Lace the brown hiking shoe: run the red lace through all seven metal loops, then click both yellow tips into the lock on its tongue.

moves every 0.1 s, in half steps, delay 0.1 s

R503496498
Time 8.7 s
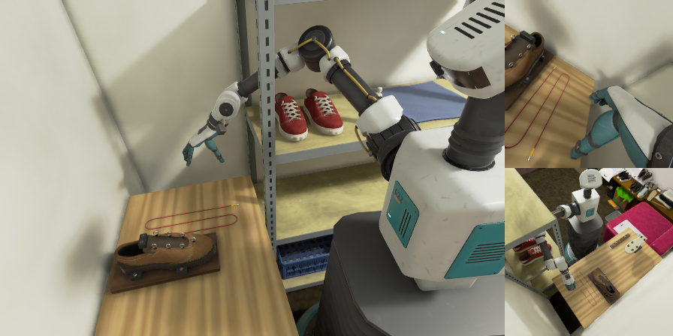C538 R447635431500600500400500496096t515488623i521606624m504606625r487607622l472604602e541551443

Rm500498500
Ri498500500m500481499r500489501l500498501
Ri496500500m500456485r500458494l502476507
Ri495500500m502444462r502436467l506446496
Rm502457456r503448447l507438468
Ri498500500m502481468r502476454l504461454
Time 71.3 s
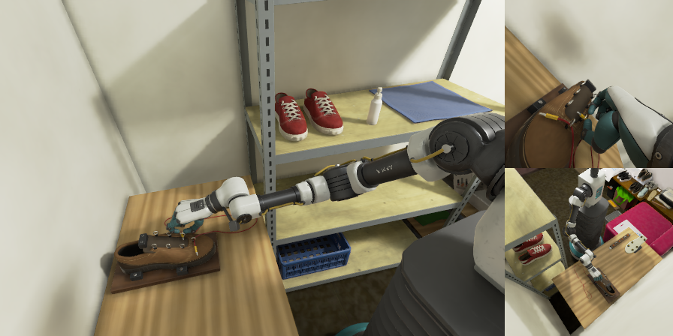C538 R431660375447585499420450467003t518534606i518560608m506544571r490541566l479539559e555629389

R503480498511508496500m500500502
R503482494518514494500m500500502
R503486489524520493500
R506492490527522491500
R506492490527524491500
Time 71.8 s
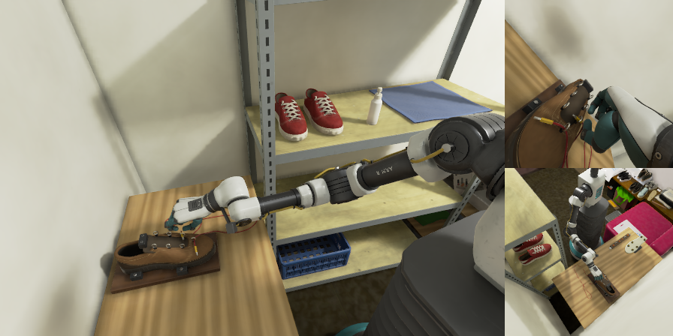C538 R431657375451586513416456469003t518534606i518560608m506543574r490540566l479539560e555631386

R504490491524520493500
R503492494518514494500
R502494496510508497500
hold
hold
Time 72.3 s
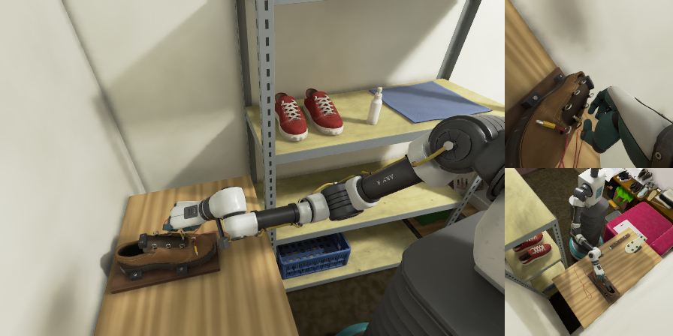C538 R432656374459585534409466475003t518534607i518560608m506544574r490540566l479539560e552635376

hold
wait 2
R503492501495498499500
R503488501487498498500
R503494498476496495500
R507506491467494491500
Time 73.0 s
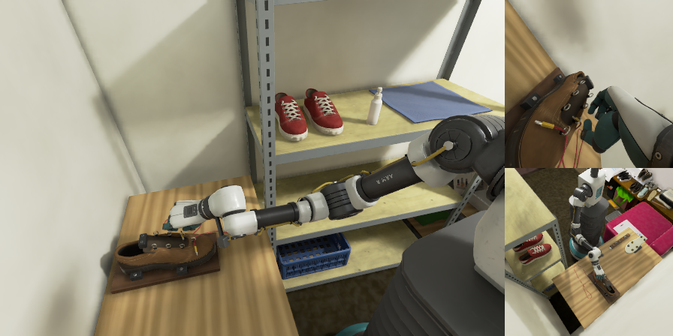C538 R432655374459586531409466476003t518534607i518560608m506544574r490540566l479539560e552634377

R506518490464494491500
R505522488465494492500
R504522491473496493500
R502518496482496497500
R502510499490498499500
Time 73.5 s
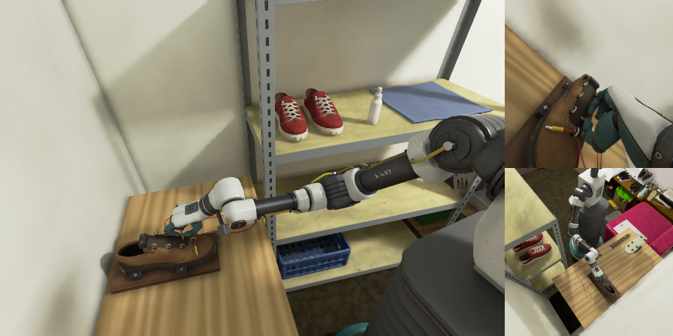C538 R433660371465593504408466481003t518534607i518560608m506544574r490540566l479539560e552631383

R502504499
hold
hold
Rt500504500i500495500
hold
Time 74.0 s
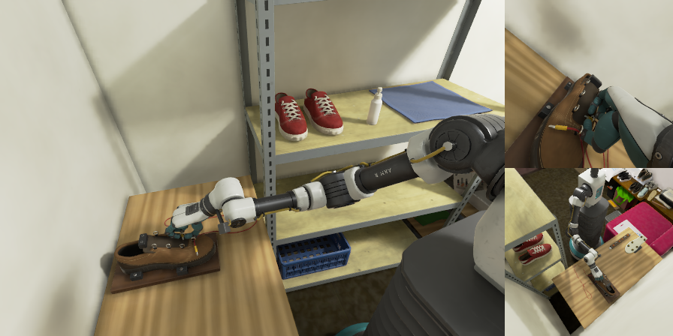C538 R433662371465594500408466482003t518534607i518560608m506544574r490540566l479539560e552631383

hold
Rt500502500i501495500
Ri501495500
Rt500497500i500499500
Rt500500498i500499498m500500499r500500499l500500499
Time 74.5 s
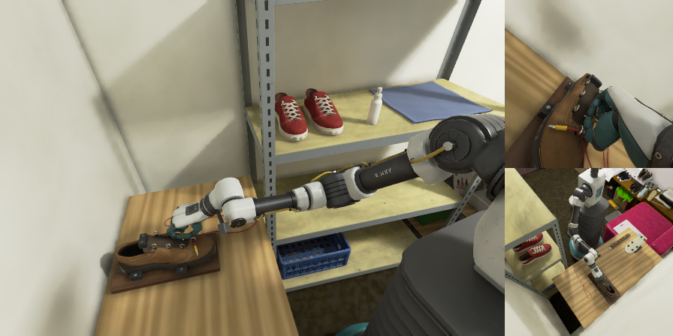C538 R433662371465594500408466482000t518537607i519554609m506544574r490540566l479539560e552631383

Rt500502497i500498497m500500497r500500497l500500497
R501496497500496500500t500505498i501496498l501500497
R502496496500490500500m500500497r500500497
R503494494499480503500m500500497r500500497l501501497
R505496493499472503500m500500497
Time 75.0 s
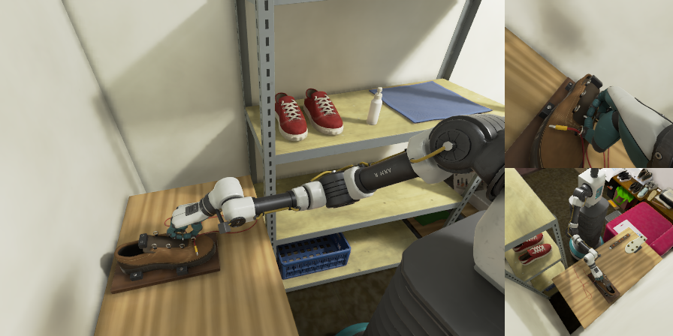C538 R433662370465594499408466479000t518538606i519553607m506544571r490540563l479539557e552630384

R504494491498466504500m500500497r500500497
R504496491498462504500m500500497r499500497l500500498
R504494491498462504500m500500497l500501498
R506496490498462504500t500502499i500498499m500501498r499501498
R506496487498462504500t500501499r500501500l500501500
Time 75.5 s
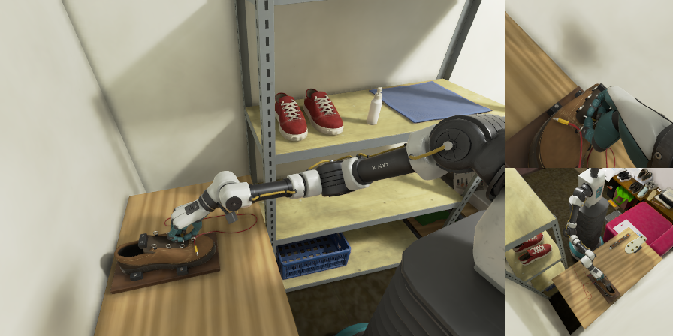C538 R433662368465593488418463455000t518538606i519553608m506544566r490540559l479540553e550625390

R509500488498462504500m500500501r500501501l500500501
R507500489498466504500
R507500491499472503500t500502499m500499502r500500501l500499501
R508498493498482501500m500500502r500500501l501500501
Rt500499500i500502500m500500502r500500502l500500502
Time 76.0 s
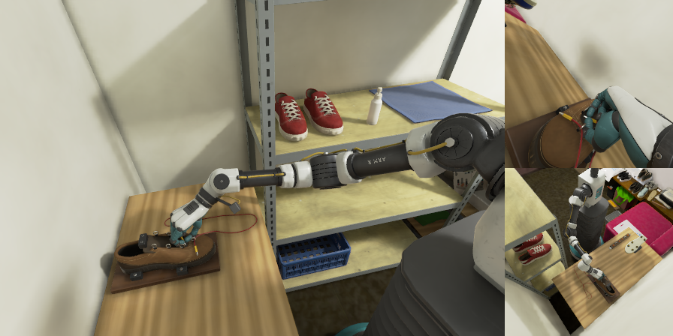C538 R434663366467591477436460435000t518537606i519553608m506544567r490541560l478541554e544620390

Rt500497501i499506500m500501504r500500502l500500502
Rt500496501i499507500m500501504r500500502
Ri499506500r500500502l500500502
Rt500497501i499505501m500500502r500500502
R502496496503504501500t500497501i499505501m500500502r500500502l500500502
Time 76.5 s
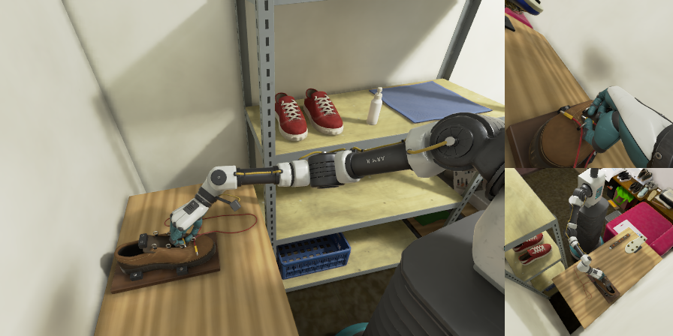C538 R435663366468591475438459433001t517535606i518558607m506545571r490541562l478540556e543619390

R502496496507510500500r500500502
R501496497512518500500i499504501m500499501
R500494500516526500500t501498500m500499501
R497492502518534499500t501501499i500499500r500499501l501499501
R498492504519536501500t501505498i501495498m500500497r500499498l501499499
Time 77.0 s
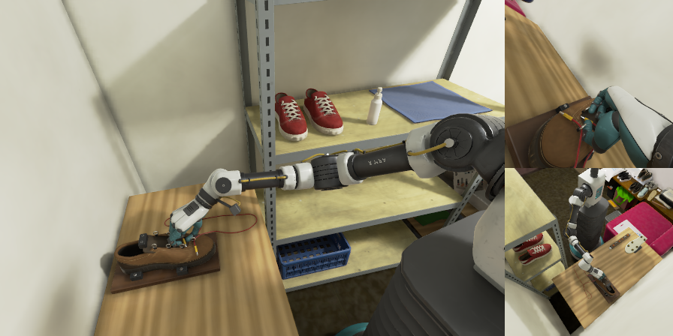C538 R434663366466593484431464437005t517533607i518563608m507544574r490541565l478540558e546621390

R496490505520536502500m500500497r500500497l501501498
R496490505520536502500m500500497r500500497l501500497
R495490503520538502500m500500497r500500497l501500498
R497490502520536502500t500497502i500502502m500500502r500499503l500499503
R497490502519530501500i499502502m500499503r500499503
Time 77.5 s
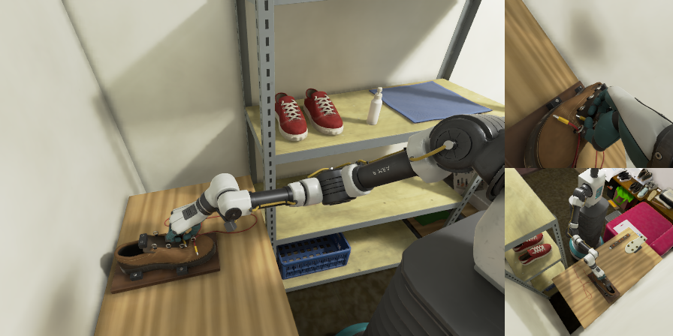C538 R433662369465593509415473455000t518538605i519558606m507544570r490540562l479540556e549629383

R498492501514524501500r500500502
R501494502510514501500m500500502r500500502
Rt500499500
R502494499500502500500r500500501
R502496499
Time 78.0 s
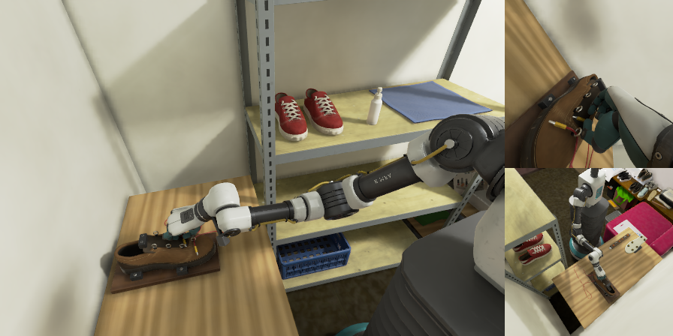C538 R432661370467591525408476467002t518534607i518560608m507543574r490540566l479539559e549633375

R502496499500500500500
hold
hold
R504500500499494503500
R504506500497486506500
R505508501496480509500
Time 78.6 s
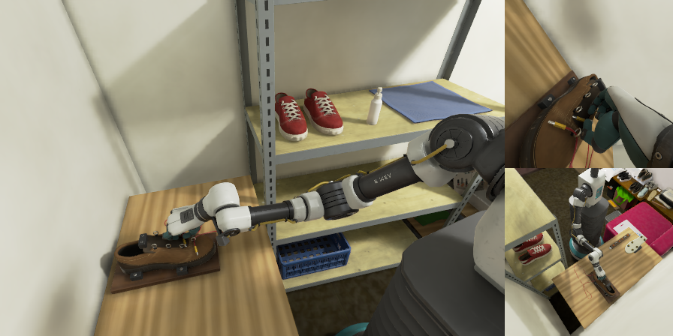C538 R432661370467591524409476467003t518534607i518560608m507543574r490540566l479539559e549633375

R506508503496480509500
R505504501497486506500
R504500500
hold
hold
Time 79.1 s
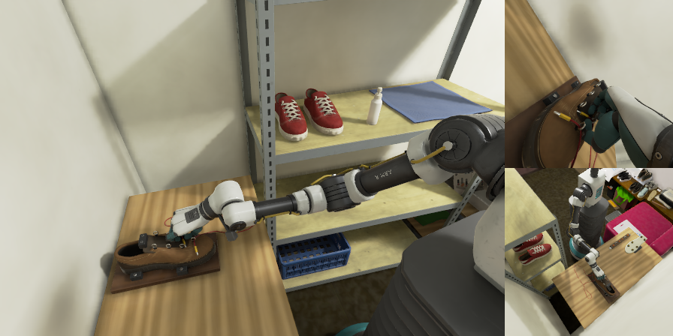C538 R433663371459590517415470456003t518534607i518560608m507543574r490540566l479539559e552632381

Rt500505500i501495500
hold
Ri501495500
Ri501495500
Rt500497499i500499499
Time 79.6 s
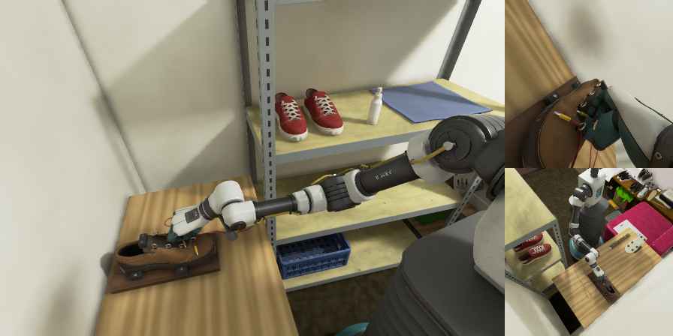C538 R433663370459590517415470456000t518538607i519556608m507543574r490540566l479539559e552632381

Rt500500498i500497498m500500499r500501498l500500499
Rt500502498i500496498m500500497r500500497l500500497
hold
Rm500500497r500500497
Rm500500497l501501498
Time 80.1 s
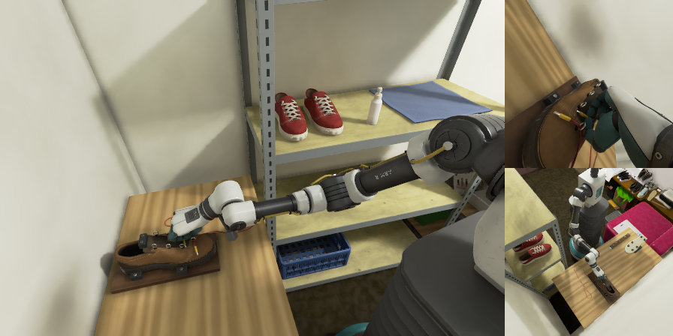C538 R433663370459590517415470457000t518537606i519553608m507543571r490540563l478539557e552632381

hold
Rr500501499
R503494498m500501499r500501499l500500499
R503490498
R502484499503508501500
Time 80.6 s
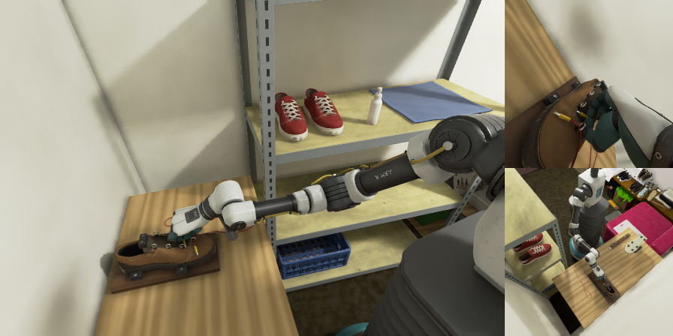C538 R433663370459590517415470457000t517537606i519553608m507544568r490541561l479540555e552632381

R502480499505518501500t500503499m500500499r499501499
R502478496506530503500
R502478496508536502500
R501482497508536502500
R501486497507528500500i501498499
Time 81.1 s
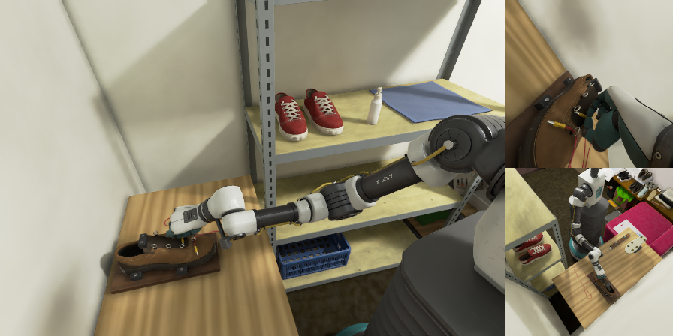C538 R433659371463588529408471473000t517538606i519552608m507544567r490542560l479540555e551635376

R502490499505518501500i501497499l500500499
R502492499503508501500t501503499r500500499
Rm500500499
Rt501504498
Ri500497498
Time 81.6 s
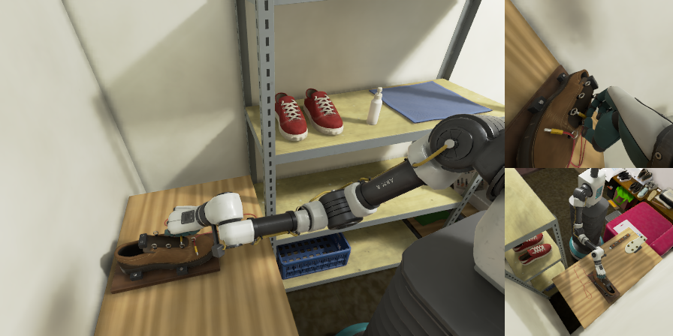C538 R433658371466587535406471482000t518538606i520552608m507544567r490542559l478540554e550636370

Rr500500499l501501499
Rm500500499
hold
hold
R503496501497498499500
R505496501495496499500
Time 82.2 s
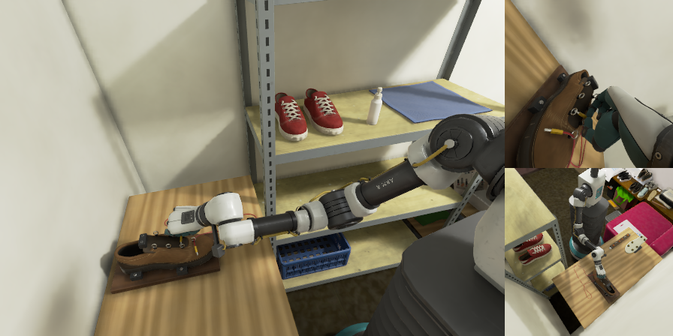C538 R433658371466587535406471482000t518538606i519551608m507544565r490542558l479541553e550636370

R507494500492496498500r500501499
R507498496492494498500
R505500488495496499500
R505504481m500501499
R505504476
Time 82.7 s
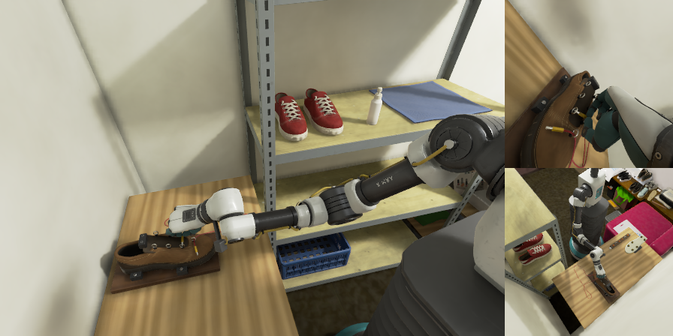C538 R434658370466590529406471480000t518538606i519551608m507544565r490542558l479541553e550636372

R505506476
R503504482
R503502489
R503498494
R502498496
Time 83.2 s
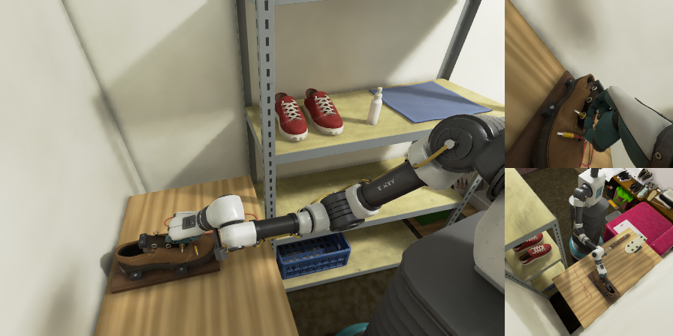C538 R434660366466590529406471480000t518538606i519551608m507545565r490542558l479541553e551637369

hold
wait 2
Rm500499501
Rt500501499i500502499m499500502r500500502l501499502
Rt500497500i499507500m499499507r500498506l501498504
Rt500496500i499508500m500499504r500499504l501498506
